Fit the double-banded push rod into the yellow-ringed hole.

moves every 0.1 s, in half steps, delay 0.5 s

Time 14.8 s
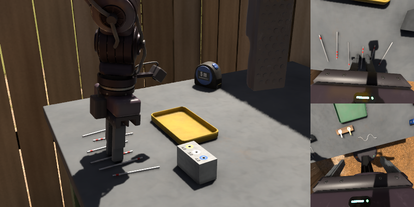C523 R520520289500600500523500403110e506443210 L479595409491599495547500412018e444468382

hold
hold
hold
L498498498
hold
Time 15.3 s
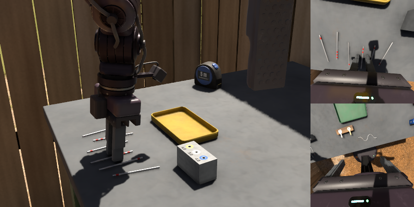C523 R520520289500600500523500403110e505443209 L479595409490599495547500412018e444468382

hold
hold
hold
hold
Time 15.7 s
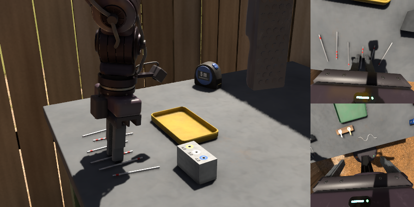C523 R520520289500600500523500403110e505443209 L479595408491599495548500412003e444468382

L502482496500504496500
L506464494498506490500
L514454490496512480500
L522452486497518470500
L526452485495522462500
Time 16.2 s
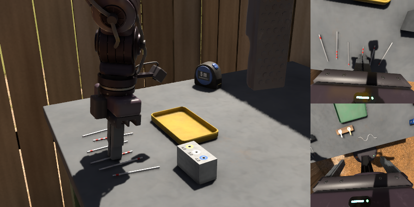C523 R520520289500600500523500403110e505443209 L479595409491599495548500412002e444468382

L528454485493524456500
L526460487493524452500
L524464486493522452500
L522468488493522450500
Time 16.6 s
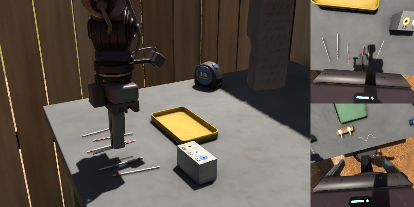C523 R520520289500600500523500403110e506443209 L482586407504600493539492408002e436462376

L518472488495522450500
L514478490495520450500
L512480492495518450500
L512484492495518450500
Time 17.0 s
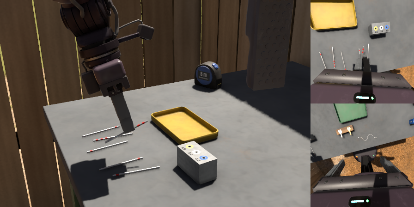C523 R520520289500600500523500403110e506443209 L488577404536592485517478404002e422462370

L510486492495518450500
L510490492493518450500
L512492490495518450500
L518490486495520450500
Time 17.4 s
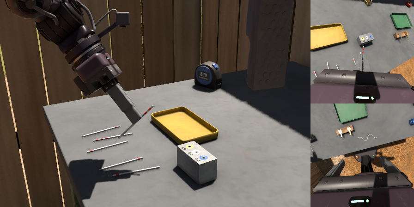C523 R520520289500600500523500403110e506443209 L492572403565571474492472404002e411471369

L524490480497520452500
L530490477499518460500
L533490475499514470500
L524498480498508482500
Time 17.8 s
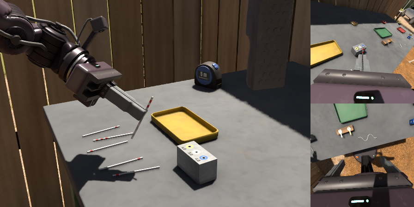C523 R520520289500600500523500403110e506443209 L495570401582541461468476408002e404486374

L514504486500504490500
L504502492
hold
L498498498500500500500
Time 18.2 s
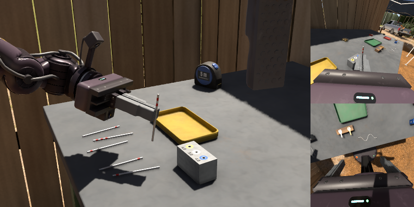C523 R520520289500600500523500403110e506443209 L501568397585515449450487414002e404503380

hold
hold
hold
hold
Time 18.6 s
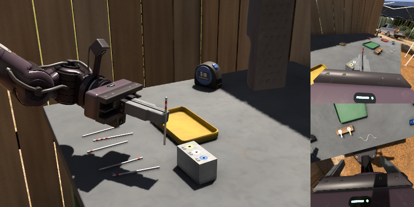C523 R520520289500600500523500403110e506443209 L503569396584511447448490415002e405506381

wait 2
L516500502504500496500
L534500509510500494500
L544502511512500494500
L540506511510498494500
L526508507506498494500
L510506500
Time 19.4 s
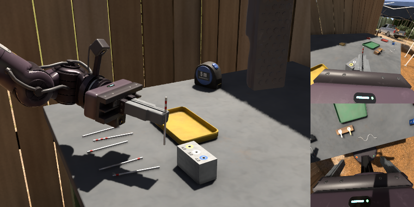C523 R520520289500600500523500403110e506443209 L505569396584511447448491415002e406507382

L502502498502500500500
L500500496502500500500
hold
hold
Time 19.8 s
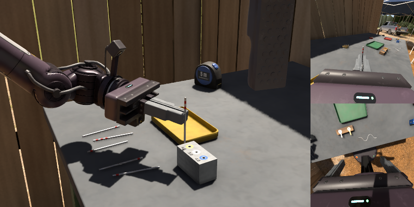C523 R520520289500600500523500403110e506443209 L513571399585511448448499415002e412510386

L498496498
hold
hold
hold
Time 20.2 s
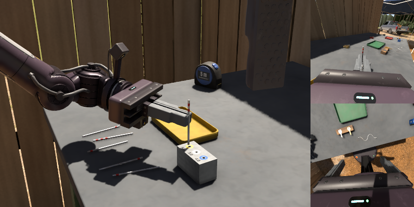C523 R520520289500600500523500403110e506443209 L513571399585511449448500414002e412510386

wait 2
L500500498
L502502500
L502502500
L500502500
L498502498
L498502498
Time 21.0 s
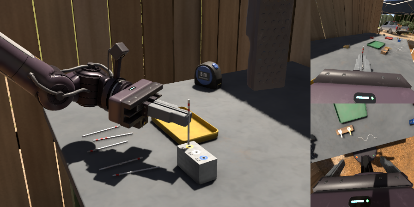C523 R520520289500600500523500403110e506443209 L513571399585511449448500414002e412510386

L500502498
L500502496
L498504496
L498508498
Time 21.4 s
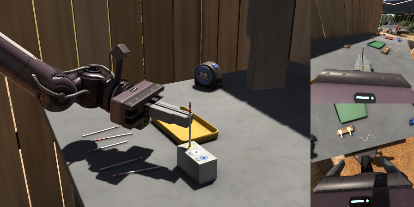C523 R520520289500600500523500403110e506443209 L514572400585511449448500414002e413511387

L500508498
L498508496
L498508498
L498510498
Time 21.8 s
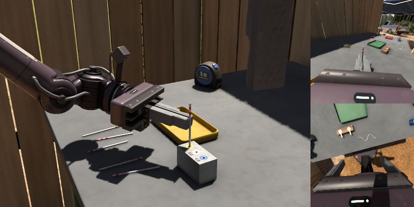C523 R520520289500600500523500403110e506443209 L514573399585511449448500414002e413511387

L498510498
L498508498
L498508496
L500508496
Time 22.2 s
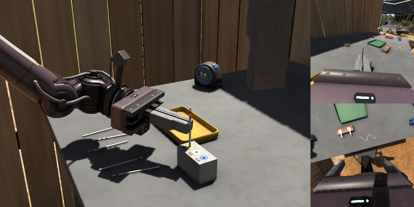C523 R520520289500600500523500403110e506443209 L514575399585511448448500414002e414512387

L498506498
L498504498
L500504496
L498502496
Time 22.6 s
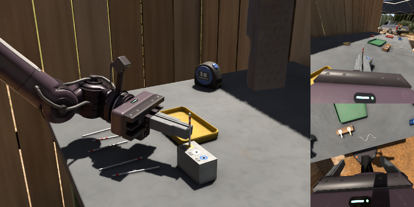C523 R520520289500600500523500403110e506443209 L514578400585511449448500414002e416514388

L498504498
L498508498
L500498498500500500500
L500498498500500502500
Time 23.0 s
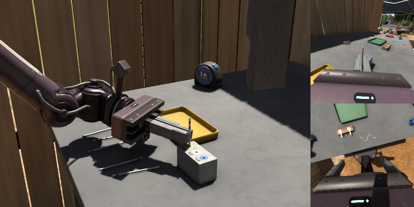C523 R520520289500600500523500403110e506443209 L514580400585511449448500414002e416515388

hold
L498498496
hold
hold
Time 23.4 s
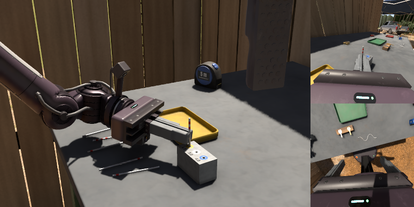C523 R520520289500600500523500403110e506443209 L514580399585510449448501414002e417516389

L498498498500500500528
hold
hold
hold
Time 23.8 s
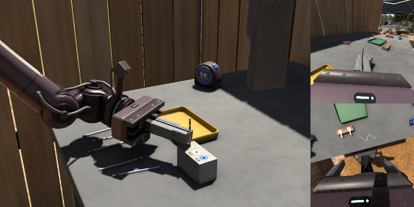C523 R520520289500600500523500403110e506443209 L514580400585510448448500414002e417515389

hold
hold
hold
L488492504
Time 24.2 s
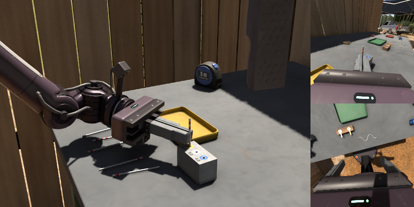C523 R520520289500600500523500403110e506443209 L514580400585510448448500414008e417516389

L474486511
L462472517
L458456521
L460444521
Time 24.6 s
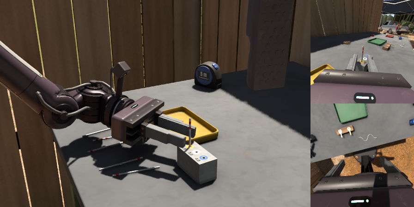C523 R520520289500600500523500403110e506443209 L514580400585510449448500414030e417516389

L466440517
L476444510
L486452504500500500500
L494464500
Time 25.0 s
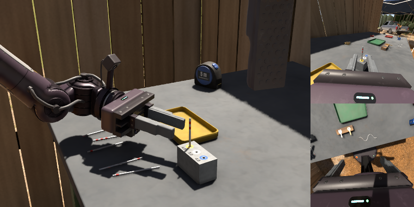C523 R520520289500600500523500403110e506443209 L508576403585510449448500414030e413514387

L496474500
L498486498
hold
hold
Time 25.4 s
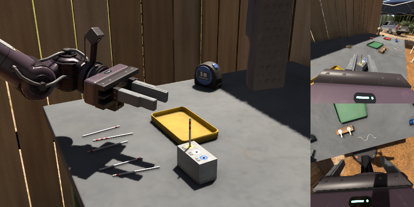C523 R520520289500600500523500403110e506443209 L501563407585511449448500414030e406508382

hold
hold
hold
hold
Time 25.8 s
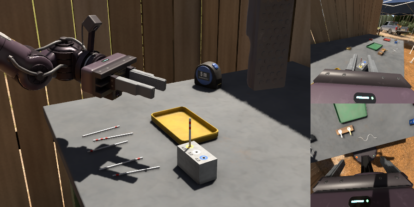C523 R520520289500600500523500403110e506443209 L501560407585511449448500414030e405506381

hold
hold
hold
hold
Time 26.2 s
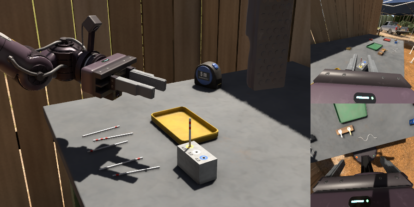C523 R520520289500600500523500403110e506443209 L501560407585511449448500414030e405506381

hold
hold
hold
hold
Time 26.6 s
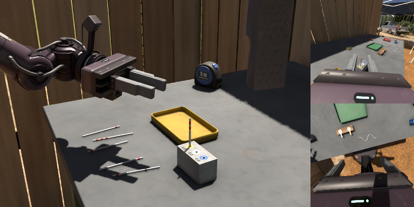C523 R520520289500600500523500403110e506443209 L501560407585511449448500414030e405506381

done
